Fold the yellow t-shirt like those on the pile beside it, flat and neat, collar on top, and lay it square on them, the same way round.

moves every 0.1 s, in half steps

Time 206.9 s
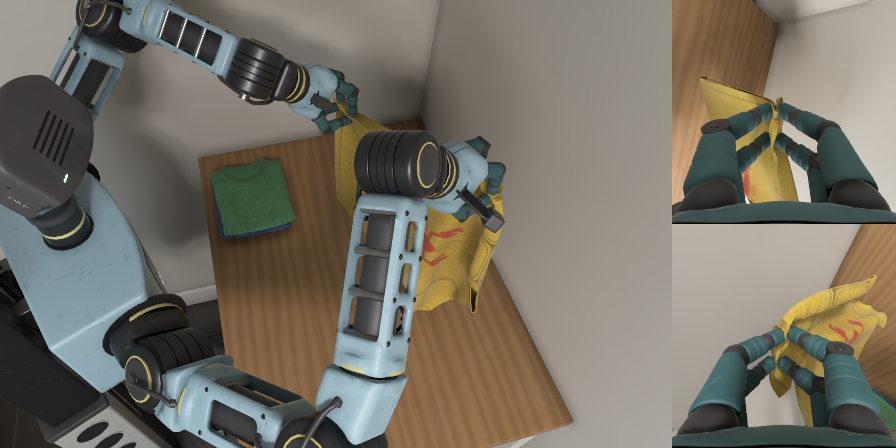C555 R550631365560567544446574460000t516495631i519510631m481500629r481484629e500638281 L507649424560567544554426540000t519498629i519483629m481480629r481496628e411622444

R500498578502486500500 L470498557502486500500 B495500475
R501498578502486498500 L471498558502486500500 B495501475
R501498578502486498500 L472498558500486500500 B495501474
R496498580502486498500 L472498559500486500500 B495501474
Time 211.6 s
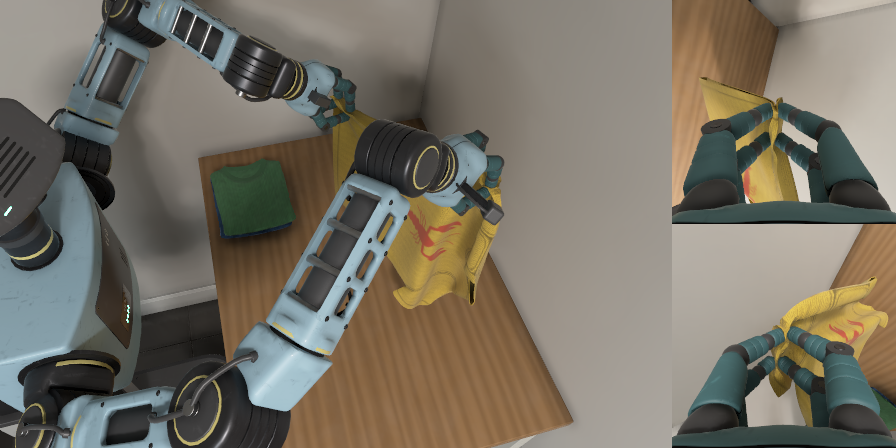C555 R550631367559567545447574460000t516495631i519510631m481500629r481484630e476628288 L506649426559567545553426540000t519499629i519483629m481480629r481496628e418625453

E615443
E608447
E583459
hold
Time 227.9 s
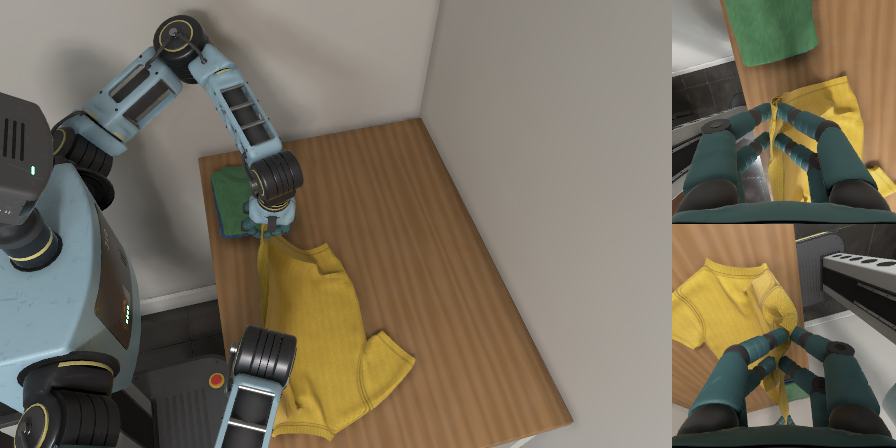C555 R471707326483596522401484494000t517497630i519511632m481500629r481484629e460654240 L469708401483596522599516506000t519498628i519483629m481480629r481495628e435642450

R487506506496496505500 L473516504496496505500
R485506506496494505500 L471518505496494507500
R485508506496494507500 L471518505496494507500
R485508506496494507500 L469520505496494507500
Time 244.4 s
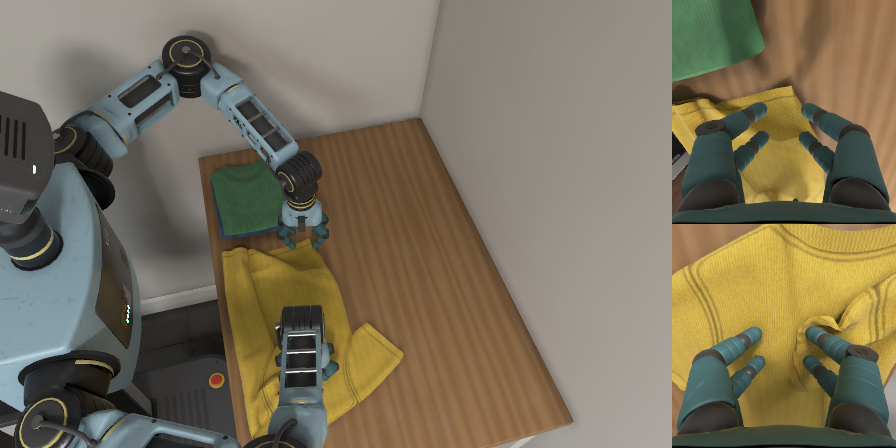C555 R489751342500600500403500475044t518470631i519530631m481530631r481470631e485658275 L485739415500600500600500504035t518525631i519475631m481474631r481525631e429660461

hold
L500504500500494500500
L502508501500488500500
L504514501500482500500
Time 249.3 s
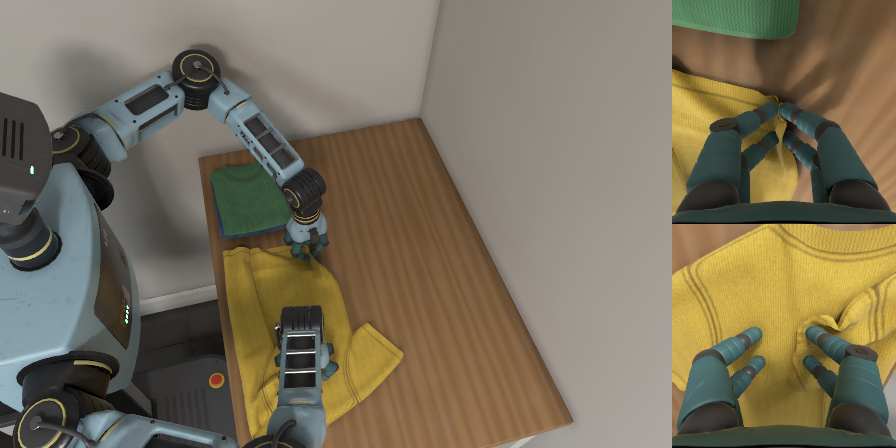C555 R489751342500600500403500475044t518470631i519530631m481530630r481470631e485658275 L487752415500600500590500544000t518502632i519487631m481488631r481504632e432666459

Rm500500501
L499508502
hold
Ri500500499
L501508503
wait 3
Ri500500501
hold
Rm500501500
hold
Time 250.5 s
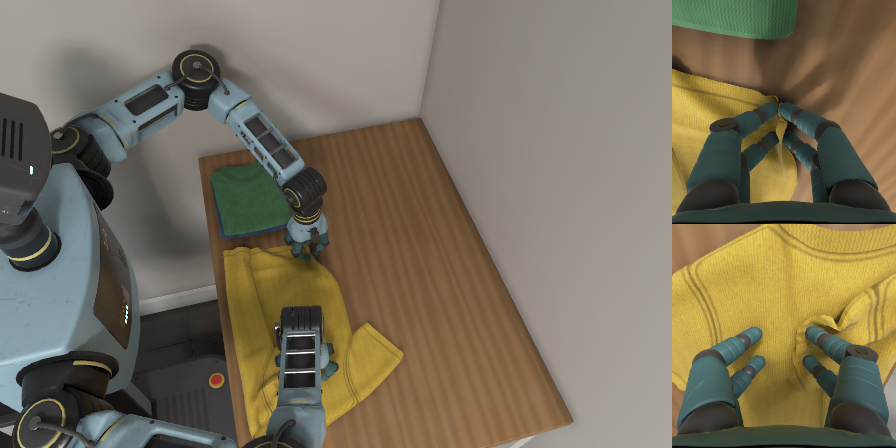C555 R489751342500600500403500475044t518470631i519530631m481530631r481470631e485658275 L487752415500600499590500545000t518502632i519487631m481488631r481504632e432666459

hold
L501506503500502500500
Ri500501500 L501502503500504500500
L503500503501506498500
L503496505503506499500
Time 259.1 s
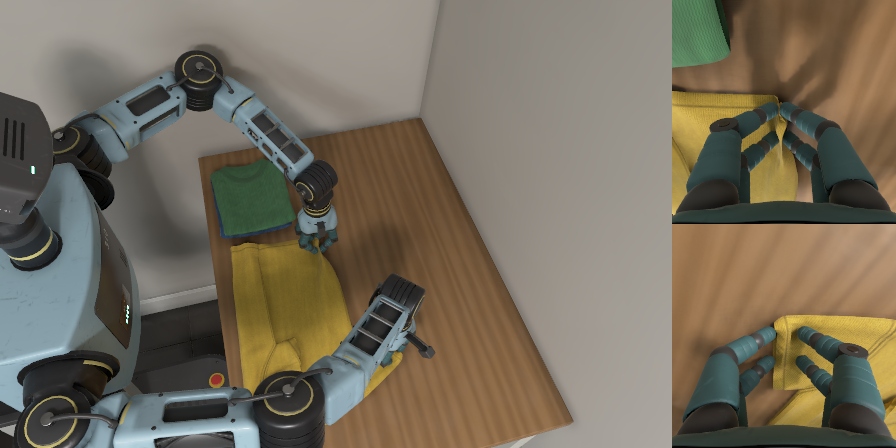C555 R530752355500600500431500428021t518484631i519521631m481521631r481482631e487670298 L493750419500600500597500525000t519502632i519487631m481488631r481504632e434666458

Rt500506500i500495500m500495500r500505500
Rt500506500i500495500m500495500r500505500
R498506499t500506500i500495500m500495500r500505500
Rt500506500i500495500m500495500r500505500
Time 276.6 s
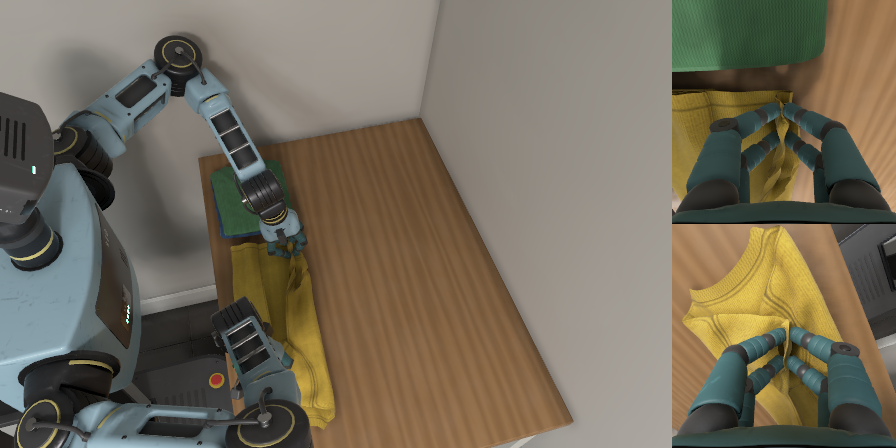C555 R472747339517598495406517530001t518494629i519511629m481510629r481493630e485650283 L477749415517598504595482524001t519507630i519490629m481490629r481507630e422663466

R494500500503500509500t501474500i500516501m500519501r500476499 L494498498497500510500t500524500i500483501m500482501r500523500
R494500500503500509500t501478502i500518503m500521503r500475501 L496498499498500508500t500521501i500481503m500480502r500523501
R494498500501500509500t501492500i500509501m500510501r500489500 L494498498499500510500t500507500i500491501m500491501r500511500
R494498500502500507500t500500501i500503501m500502501r500498501 L496500499499500508500m500498500r500502500
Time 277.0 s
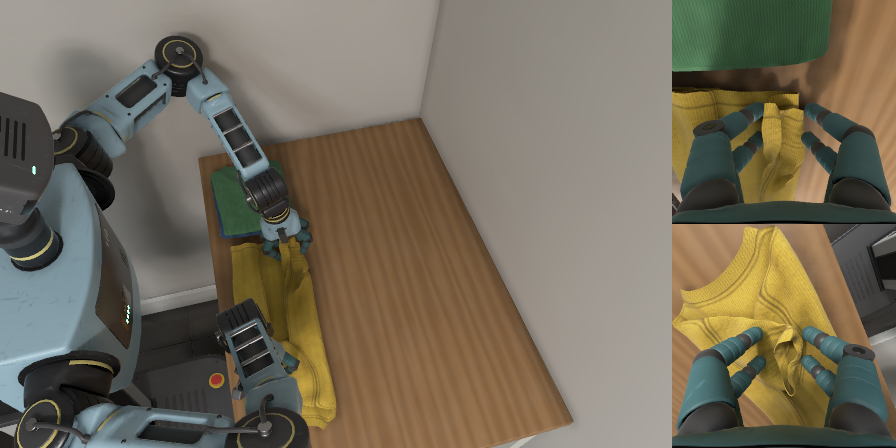C555 R471747339511599496406512531040t519471631i519527631m481529631r481471630e484650281 L476748415512599503596487525040t519529631i519473631m481472631r481529631e423663466

R494498500504500508500t500502500i500496499m500495499r500504500 L494500498499500510500t500498500
R494498500504500508500t500512497i500480494m500480494r500519495 L494500498497502510500i500501500
R494500500503500509500t500521492i500467486m500467486r500532487 L494498498497500510500
R494500500503500509500t500518494i500473489m500473489r500527490 L494498498498500508500
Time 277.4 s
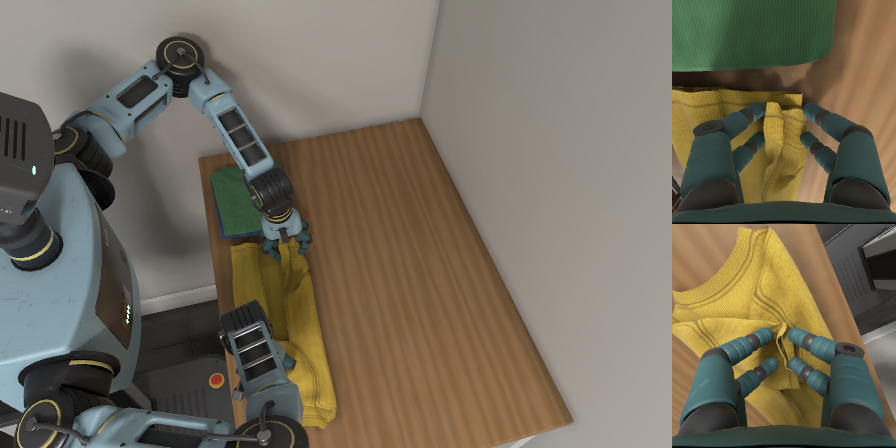C555 R470747339508600498405508531014t519482628i519512627m481513627r481486627e484651279 L475749414508600502597492524038t519527631i519473631m481473631r481527631e424663465

R496500501503500509500t500491503i500515504m500514504r500488504 L495498496498500508500
R496498501503500509500t500484506i500525508m500522507r500479507 L495500496498500508500
R496498501501500509500t500483505i500528508m500525507r500476506 L496500499499500510500
R494498500502500507500t500494501i500512503m500511502r500489502 L496500499499500510500
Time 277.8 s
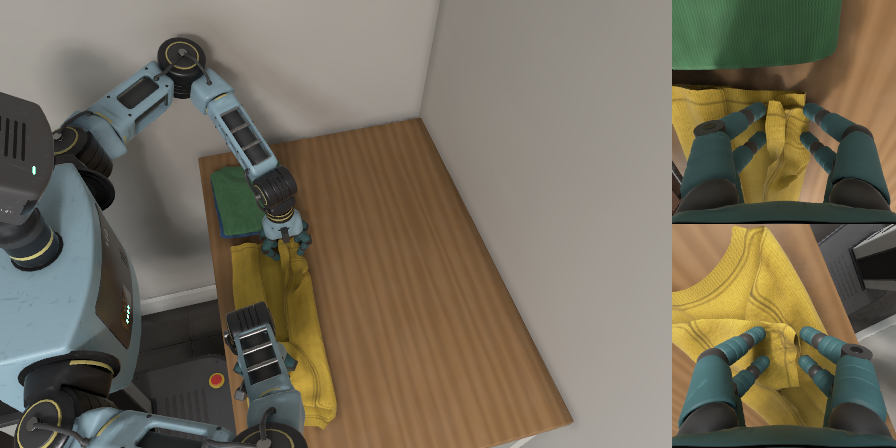C555 R470747340502600499405502531039t519472632i519527631m481527632r481473631e484652277 L475749414502600501597498525037t519527631i519474631m481473631r481527631e424664465

R494500500503500505500t500499500i500503501m500502500r500498500 L496498499
Rt500502499
hold
Rt500501500
hold
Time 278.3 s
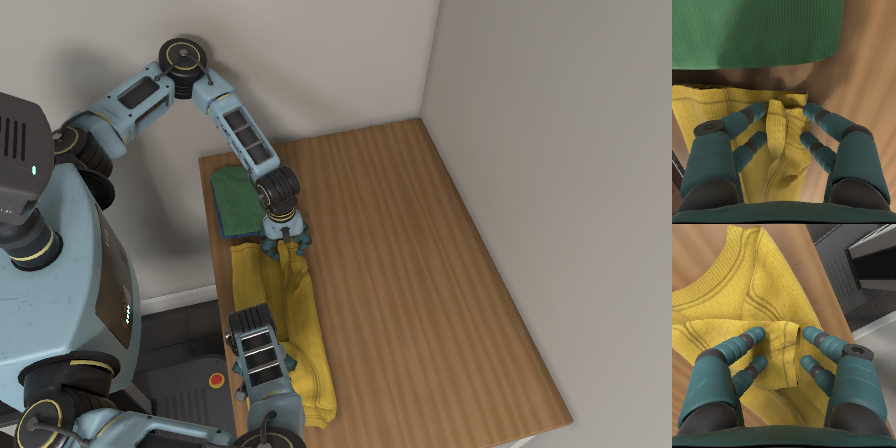C555 R469747340500600500405500531038t519473631i519527632m481527631r481473631e484652276 L474749414500600500597500524037t519527631i519474631m481473631r481527631e425664465

hold
R498492499500498500500 L498494499
R498486499 L498488499500498500500
R498480499500496500500 L498482499
R500478500500494500500 L498478499
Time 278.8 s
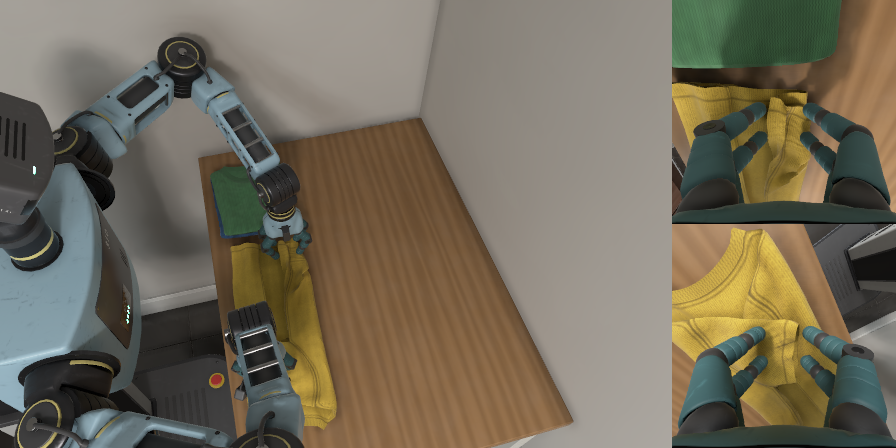C555 R469745340500600500404500529038t519473631i519527632m481527631r481473631e483652276 L474747414500600500597500525037t519527631i519474631m481473631r481527631e425663465

R500476500500494500500 L498476499500498500500e497484501
R500474500500494500500 L498474499500496500500
R500472500500494500500 L498472499
R499470502500492500500 L496472499500496500500
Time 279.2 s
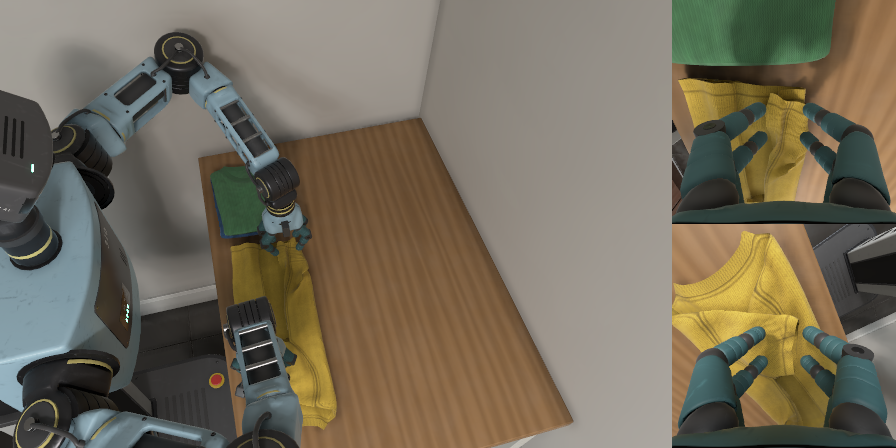C555 R469741340500600500403500526038t519473631i519527632m481527631r481473631e483649275 L474743414500600500596500527037t519527631i519474631m481473631r481527631e424661465

R497468501500492500500 L497472497500496500500
R497468501500490500500 L497470497500494500500
R499468504500486500500 L497470497500492500500
R503468505498478499500 L495472496500488500500
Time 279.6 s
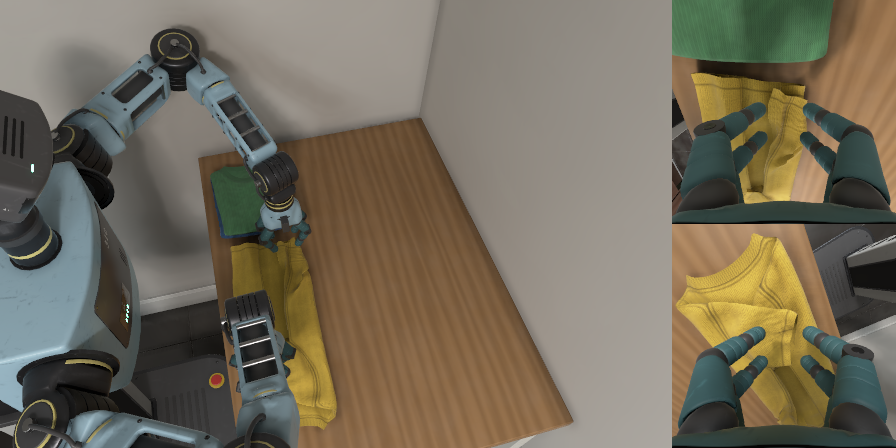C555 R469737340500600500402500521038t519473631i519527632m481527631r481473631e482647273 L474739414500600500596500530037t519527631i519474631m481473631r481527631e423659465

R504468512498470499500 L492472498500484500500
R508466521500462500500 L487472496500480500500
R510464533500456500500 L483470494500476500500
R515462545500452500500 L478472491500474500500
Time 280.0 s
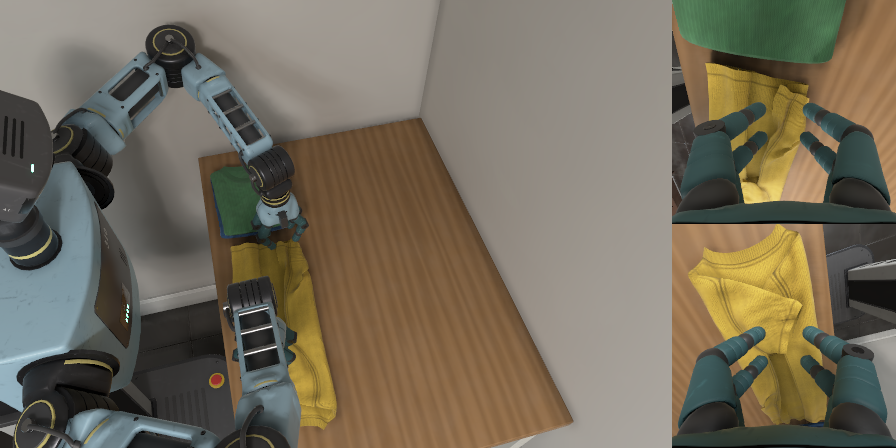C555 R471731344500600500400500499038t519473631i519527632m481527631r481473631e482645275 L472734413500600500591500541037t519527631i519474631m481473631r481527631e421658466

R518462554500450500500 L474472489500472500500
R522464562500450500500 L470472490500472500500
R524466569502450501500 L466474489500472500500
R524470573502450501500e505496561 L464476488500472500500
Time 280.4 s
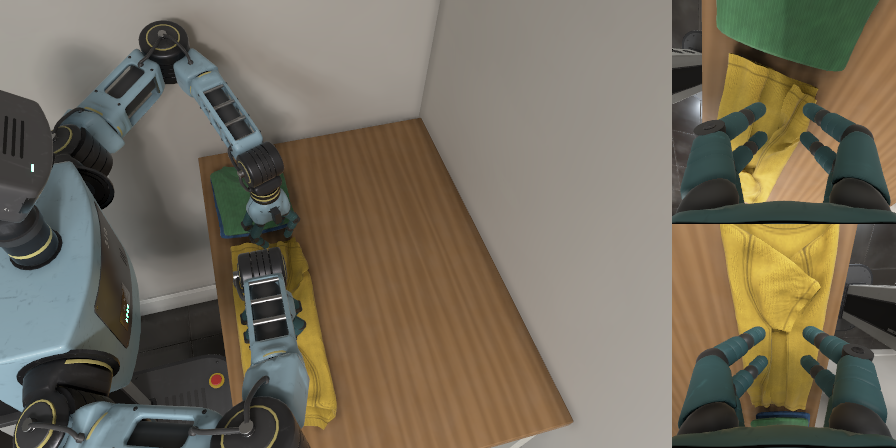C555 R474726353500600499403500474038t519473631i519527632m481527631r481473631e483644282 L468730412501600500585500553037t519527631i519474631m481473631r481527631e419656467

R525474578502450501500 L465478486500470500500e486488504
R524480575501448498500 L466480487500470500500
R522486573501448498500 L468482488499470502500
R519492569503448499500 L470486488499472502500
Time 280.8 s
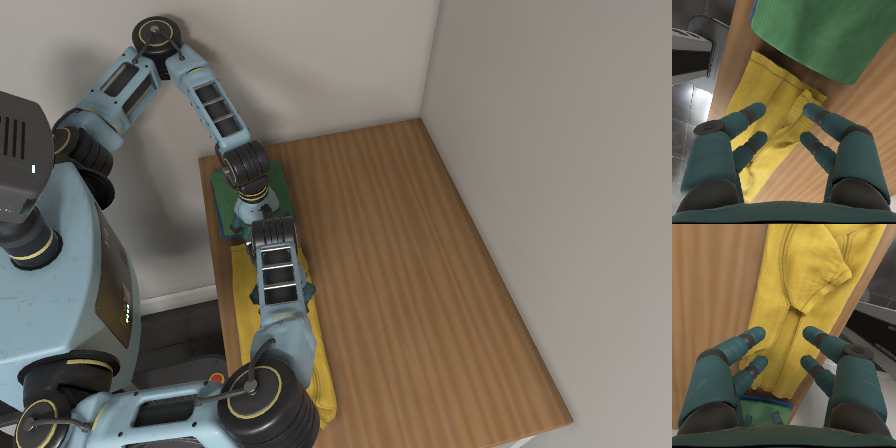C555 R479722367500600499417499445038t519473631i519527632m481527631r481473631e484644293 L462726410501600500573500568037t519527631i519474631m481473631r481527631e416655468

R518496567503450499500 L472488489500472500500
R517498564503452499500 L474490489500472500500
R515498564503452499500 L474492489500472500500
R515500564500454500500 L476492490500472500500
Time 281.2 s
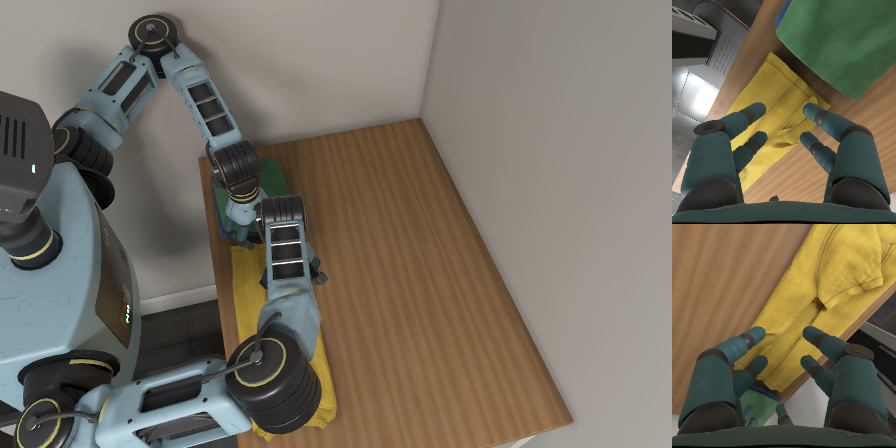C555 R482722377500600499435499424038t519473631i519527632m481527631r481473631e484647302 L458725408501600500562499579037t519527631i519474631m481473631r481527631e415654469

R513500563500456500500 L477492488500472500500
R512500561503456499500 L478492489500474500500
R512500559503458499500 L478492489499474502500
R511502556503460499500 L480494489499476502500
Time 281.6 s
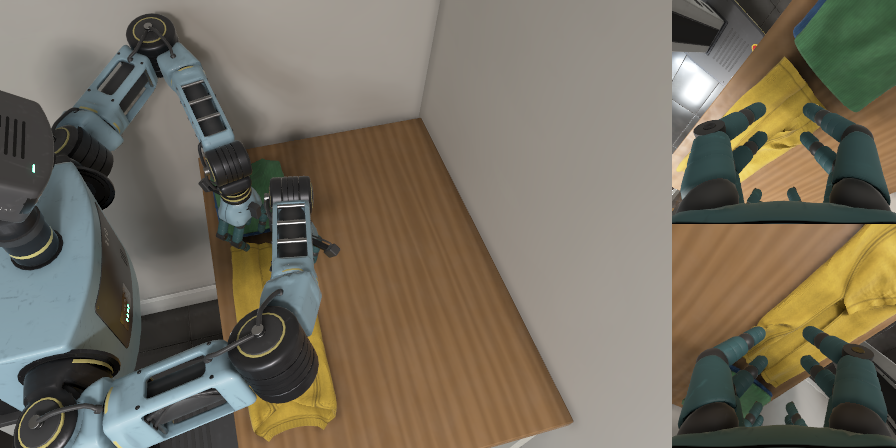C555 R484722388500600499455499411038t519473631i519527632m481527631r481473631e483650312 L455724407501600500549500587037t519527631i519474631m481473631r481527631e414654469

R509502556503462499500 L480494489500476500500
R508502553501464498500 L482496492500478500500
R509502549501466498500 L484496492500480500500
R508500547500468500500 L484496492500482500500
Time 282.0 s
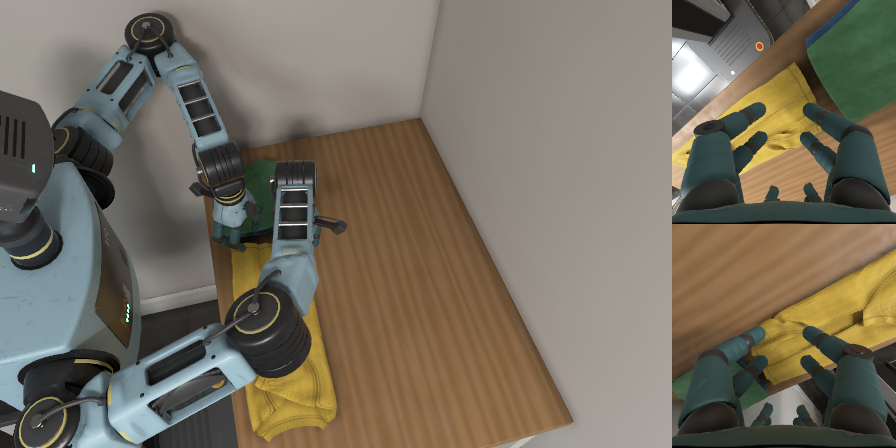C555 R486722397500600499474499404038t519473631i519527632m481527631r481473631e480654321 L452723406501600500538500592037t519527631i519474631m481473631r481527631e413654469

R507502542502470501500 L485496493500482500500
R506502540503472499500 L486498491500484500500
R505502535503476499500 L488498492500486500500
R505502531501480498500 L490498492500488500500
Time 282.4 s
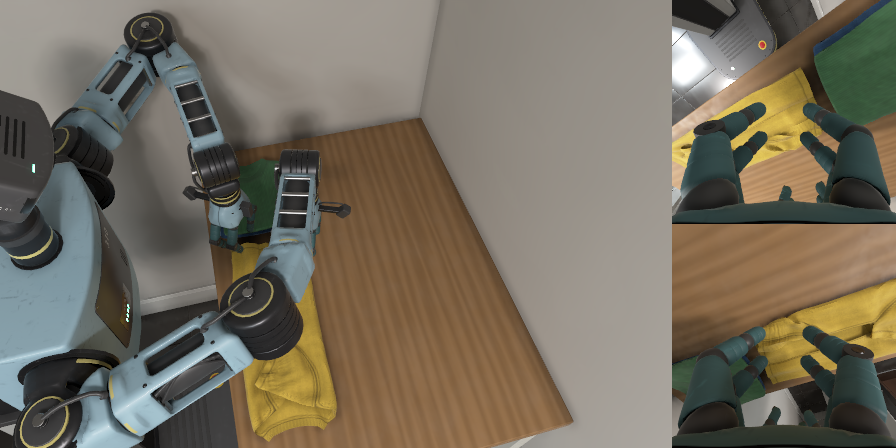C555 R487723403500600499489499401038t519473631i519527632m481527631r481473631e477656328 L450723405501600500530500595037t519527631i519474631m481473631r481527631e413654470

R501500521501486498500 L491498495
hold
L497500497500498500500
hold
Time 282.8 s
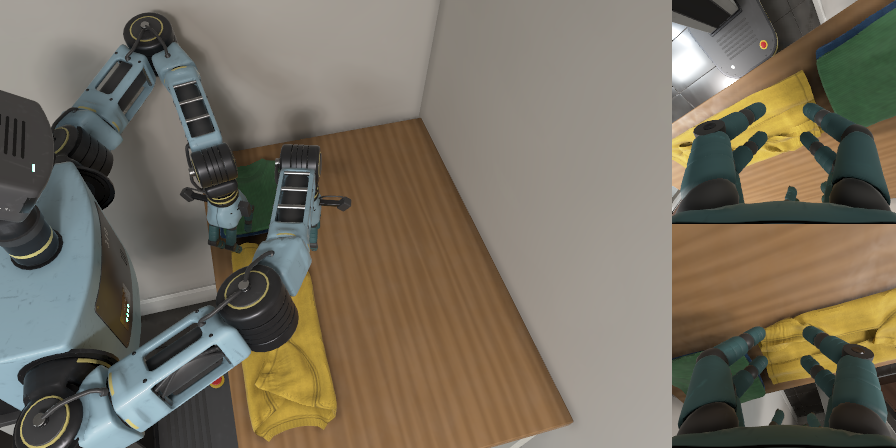C555 R487723406501600499493499400038t519473631i519527632m481527631r481473631e476657331 L450723405501600500527500596037t519527631i519474631m481473631r481527631e412654470

hold
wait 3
R499498496
hold
hold
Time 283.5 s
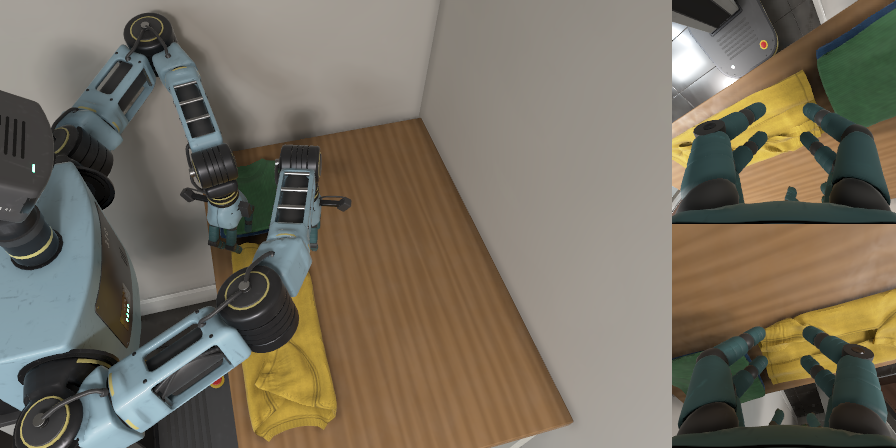C555 R487723406501600500493500400038t519473631i519527632m481527631r481473631e476657330 L450723405501600500527500596037t519527631i519474631m481473631r481527631e412654470

hold
L499498496
R499498496
R500498494 B500500501
R501498492 L499498496 B500500503
R501498492500502500500 L500498494500502500500 B501500504
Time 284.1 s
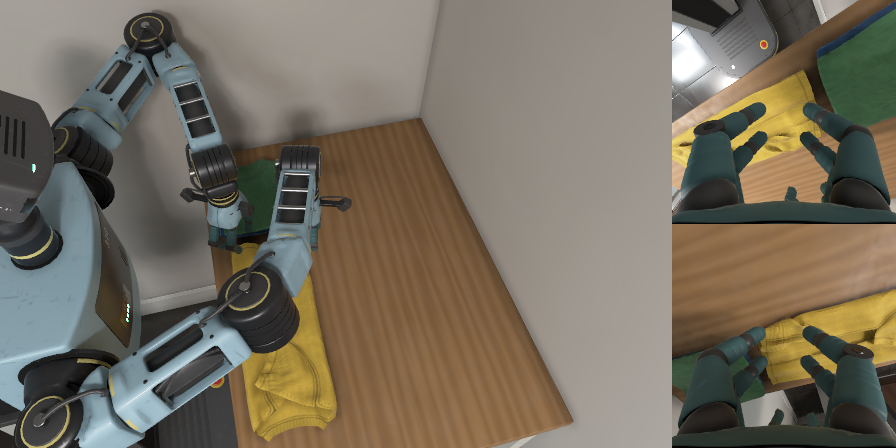C555 R487723405501600500494500400038t519473631i519527632m481527631r481473631e476657330 L450723405501600500527500596037t519527631i519474631m481473631r481527631e412653470

R501500490 L502500494e509494492 B501499505
R502500488500504500500 L503500492500504500500 B501499506
R503500486 L503500491 B501499507
R501498484502504501500 L504498489500504500500 B501500508
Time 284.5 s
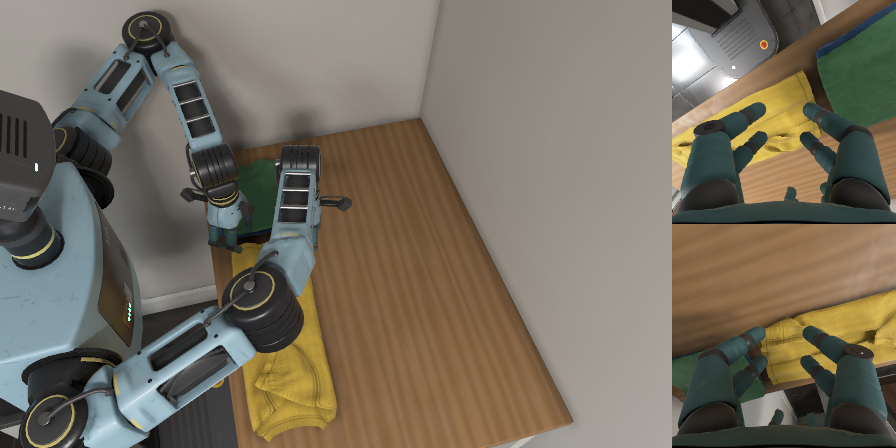C555 R487723406501600500494500400038t519473631i519527632m481527631r481473631e478657330 L450723405500600500527500596037t519527631i519474631m481473631r481527631e412653469

R504498482500504500500 L504498489500504500500 B501500509
R505498480500506500500 L506498489500506500500 B501499510
R506498479500506500500 L505500487500506500500 B501499511
R507498477500506500500 L508500484500506500500 B502499512
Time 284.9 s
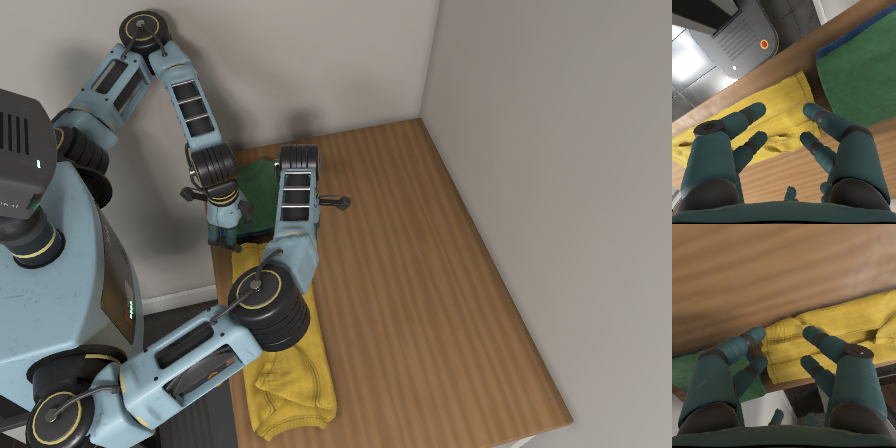C555 R487723406501600500494500400038t519473631i519527632m481527631r481473631e480656330 L449723405500600500527500596037t519527631i519474631m481473631r481527631e411652469

R507498475500506500500 L506500483500506500500 B502499513
R508500475500506500500 L508498484500506500500 B502499514
R509500473500508500500 L507498483500508500500 B502499515
R508498471500508500500 L508498482500508500500 B502498516
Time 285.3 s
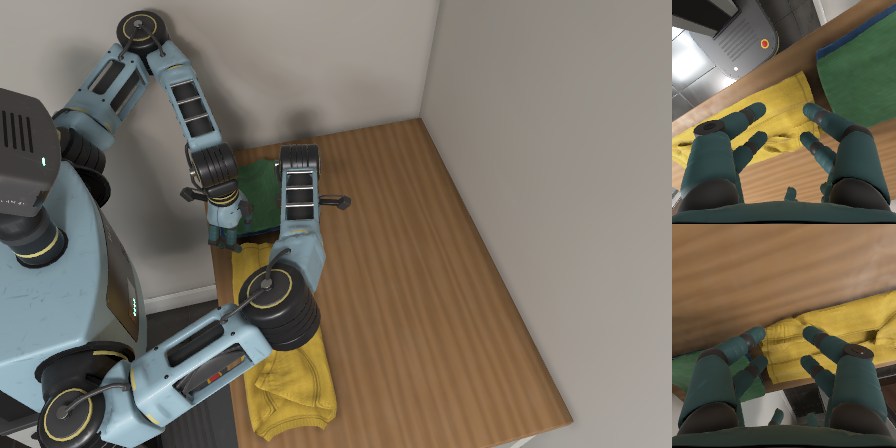C555 R487723406501600500495500400038t519473631i519527632m481527631r481473631e484656330 L449723405500600500526500597037t519527631i519474631m481473631r481527631e410652468

R511498470500510500500 L511498481500508500500 B502498516
R510498467500508500500 L512498479501510498500 B502499517
R511500466500510500500 L512498479501510498500 B502499518
R510500465499510502500 L509500480500510500500 B503498519
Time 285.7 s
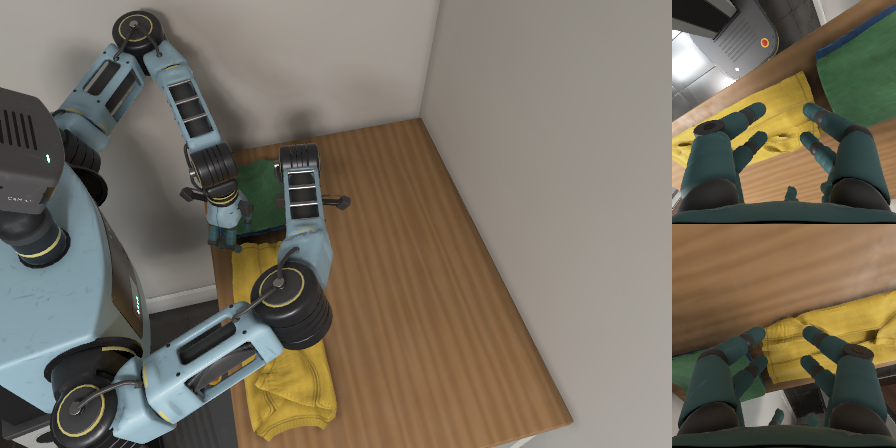C555 R487723406501600500495500400038t519473631i519527632m481527631r481473631e488655331 L449723405501600500526500596037t519527631i519474631m481473631r481527631e408651467

R511498463499510502500 L511500478500510500500 B503498520
R513498462500510500500 L513500475500510500500 B503498520
R513498462500510500500 L513500475500510500500 B502499521
R512498461500512500500 L512498475500512500500 B503499522
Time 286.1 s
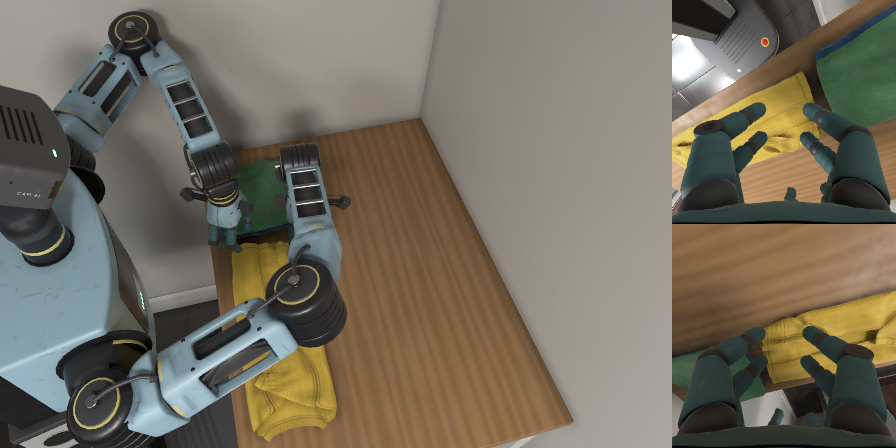C555 R487723406500600500495500400038t519473631i519527632m481527631r481473631e493654331 L449723405500600500526500597037t519527631i519474631m481473631r481527631e407651466

R514500460500512500500 L512498475500512500500 B503498522
R515500460500512500500 L514498476500512500500 B503498522
R515500457500512500500 L517500473500512500500 B503498523
R514498456500512500500 L516500472501512498500 B503498524
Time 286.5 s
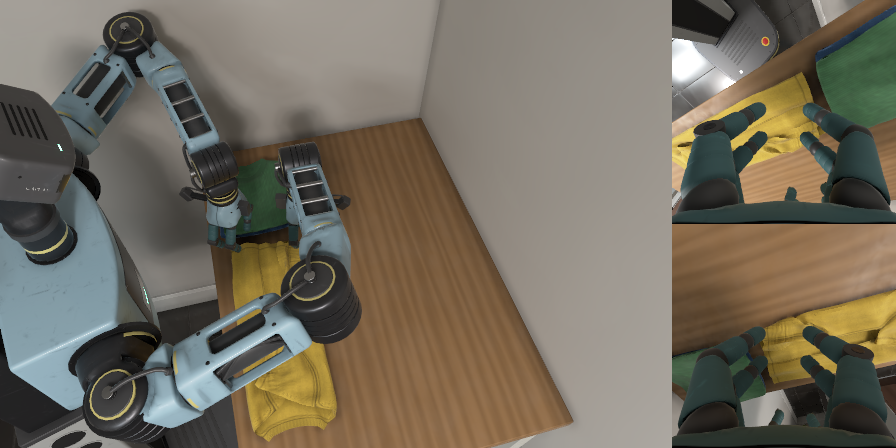C555 R487723407500600500495500400038t519473631i519527632m481527631r481473631e498653332 L449723405500600500526500597037t519527631i519474631m481473631r481527631e405650465

R514498457500512500500 L515500474501512498500e530492484 B503498524
R516498455500512500500 L514498473500512500500 B503498524
R515500454499512502500 L514498473500514500500 B503498525
R516500455497514500500e512490464 L516498472500514500500 B504498525
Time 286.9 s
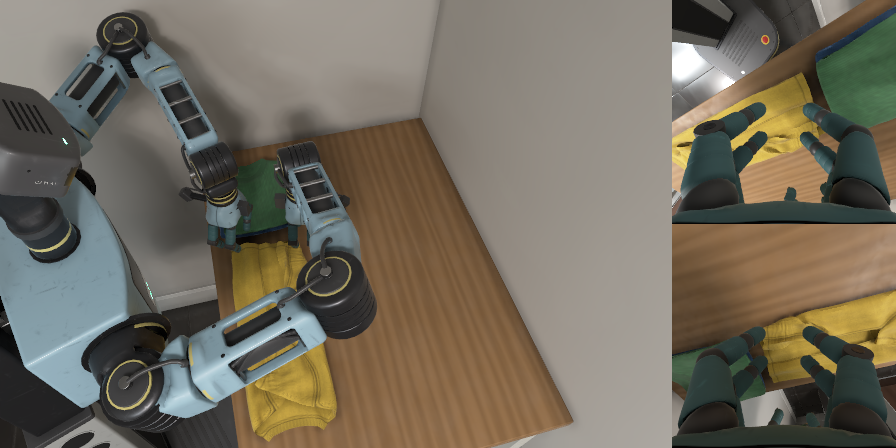C555 R487723407500600501495501400038t519473631i519527632m481527631r481473631e503652333 L449723405500600500526500597037t519527631i519474631m481473631r481527631e403649463

R516500454497514500500 L515500471498514499500 B504498525
R515498456500514500500 L515500471498512499500 B503498526
R516498456500514500500 L516500472500512500500 B503498526
R514498454500514500500 L515498471500514500500 B503498526
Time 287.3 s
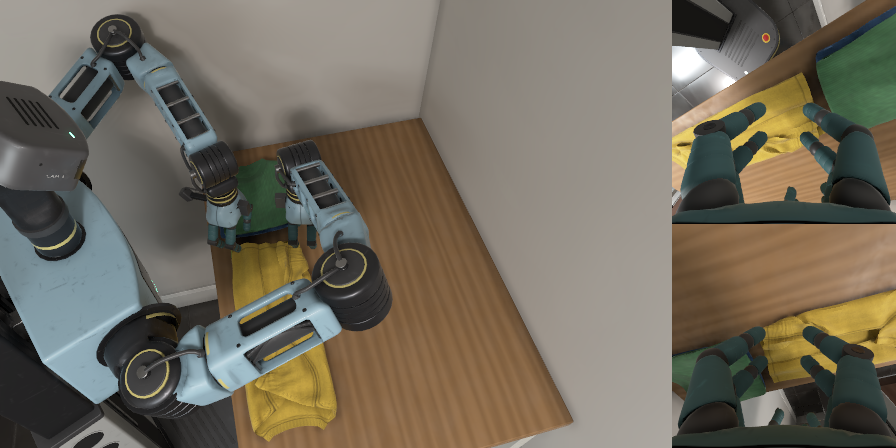C555 R486723407500600500495500400038t519473631i519527632m481527631r481473631e508650335 L449723405500600500525500597037t519527631i519474631m481473631r481527631e400649461

R516500452500512500500 L516498471500514500500 B504498525
R517500453500512500500 L518500473500514500500 B504498525
R516500455500514500500 L515500473500514500500 B504498526
R517498455497514500500 L516500473500514500500 B503498526
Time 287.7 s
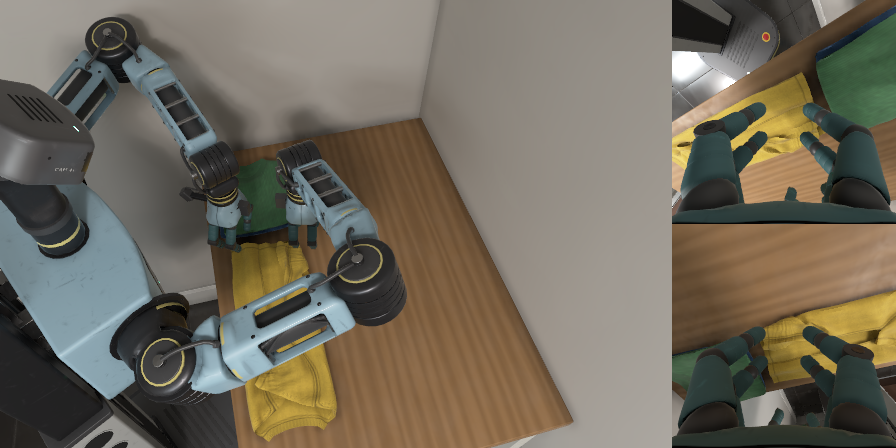C555 R487723407500600501495501400038t519473631i519527632m481527631r481473631e513649337 L449723405500600500526500597037t519527631i519474631m481473631r481527631e399650459

R515498455497514500500 L515498472500514497500 B503498525
R515498454499512499500 L514498471500512497500 B503498525
R514500456500512500500 L515500471499512498500 B503498525
R515500456500512500500 L515500474500512500500 B503498525
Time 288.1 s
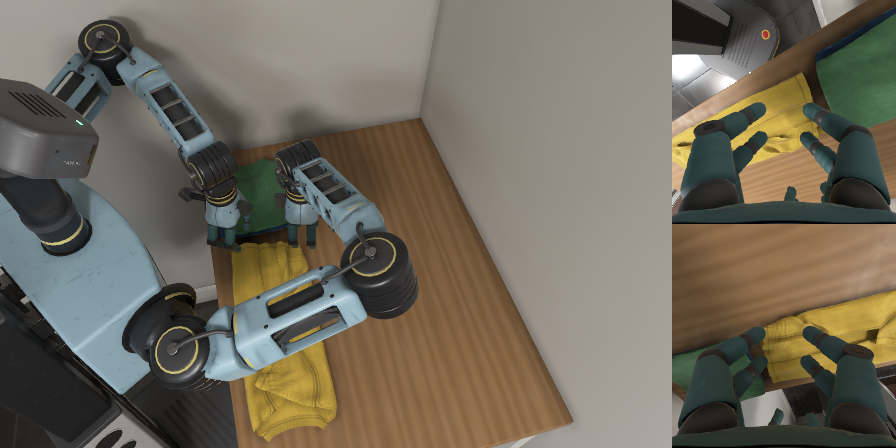C555 R486723407500600500496500400038t519473631i519527632m481527631r481473631e518649339 L449723405501600500525500597037t519527631i519474631m481473631r481527631e396650457

R514500457500514500500 L515500475500514500500 B503498524
R515498458500514500500 L515498473500514500500 B503498524
R516498458500514500500 L514498475500512500500 B503498524
R514498458498512501500e509496461 L513500473500512500500 B503498523
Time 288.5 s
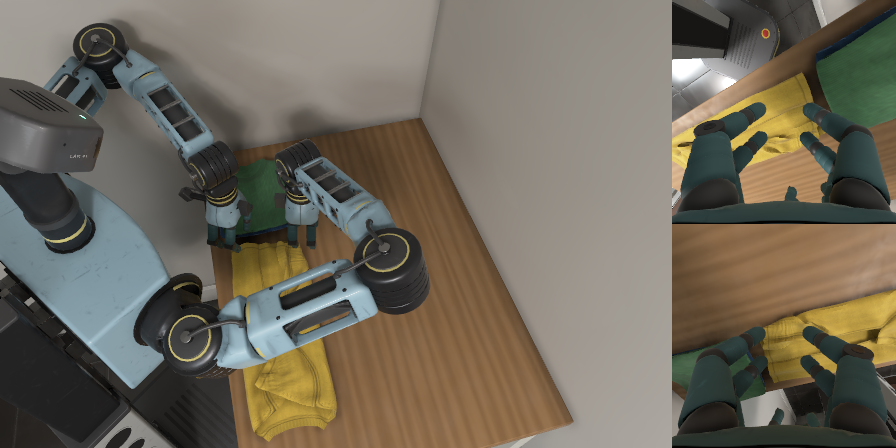C555 R486723407500600501495501400038t519473631i519527632m481527631r481473631e522649341 L449723405500600500526500597037t519527631i519474631m481473631r481527631e394650455

R513500459497512500500 L513500476500512500500 B503498522
R512500461499510498500 L513500477500512500500 B503498522
R513500461499512498500 L514498477499512498500 B503498522
R513498464500510500500 L511498476499510498500 B503498521
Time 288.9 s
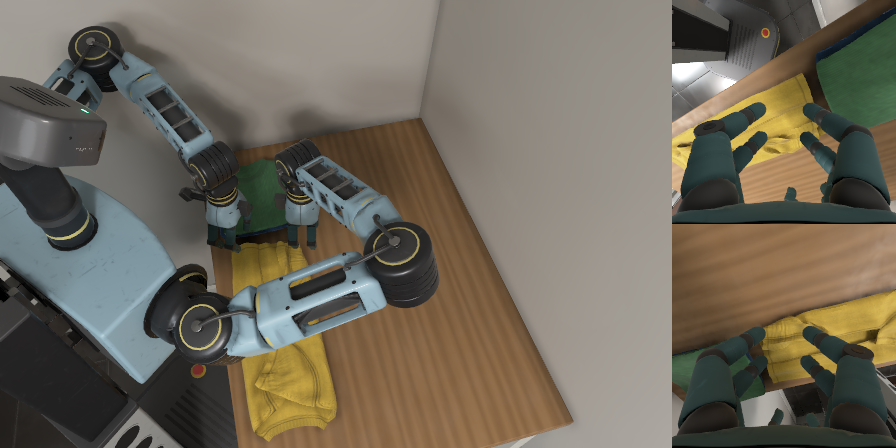C555 R486723407501600500495500400038t519473631i519527632m481527631r481473631e525649343 L449723405500600500526500597037t519527631i519474631m481473631r481527631e392650453

R513498464500510500500 L512498477499510498500 B503498520
R512498465500510500500 L510500478500510500500 B503498519
R511500466500510500500 L512500480500510500500 B503499519
R510500467500510500500 L510500481500510500500 B502499518
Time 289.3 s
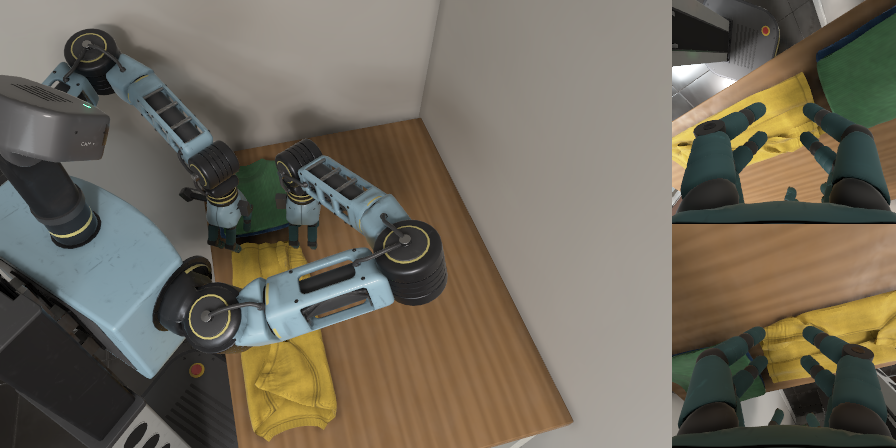C555 R487723407500600500495500400038t519473631i519527632m481527631r481473631e528650345 L449723405500600500526500597037t519527631i519474631m481473631r481527631e391651452

R508498468498510501500 L509500482500510500500 B502499517
R507498470500510500500 L508500480500508500500 B502498517
R508498471500508500500 L509500482500508500500 B502499516
R509500473499508498500 L508500485499508498500 B502499515
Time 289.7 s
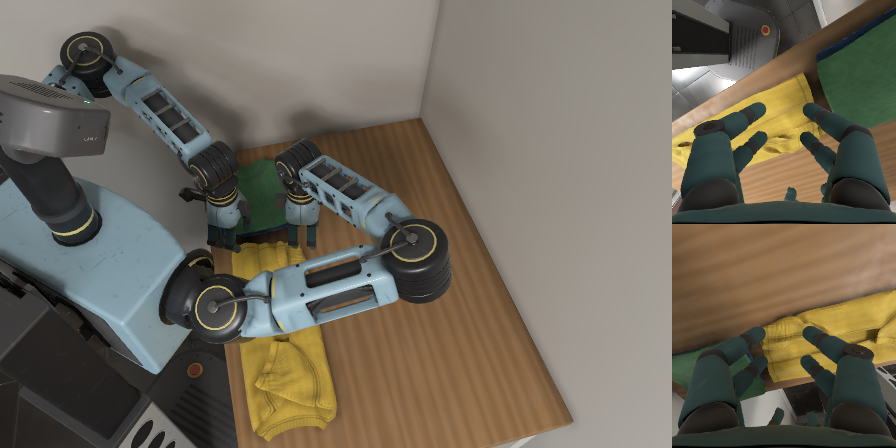C555 R486723406500600501495501400038t519473631i519527632m481527631r481473631e530651346 L449723405500600500525500597037t519527631i519474631m481473631r481527631e390651450

R508500474497506499500 L507498486499508498500 B502499513
R505498478497506499500 L505498487501506497500 B502499513
R506498478500506500500 L507498486502506499500 B501499512
R505498481500506500500 L505498487500506500500 B501499511
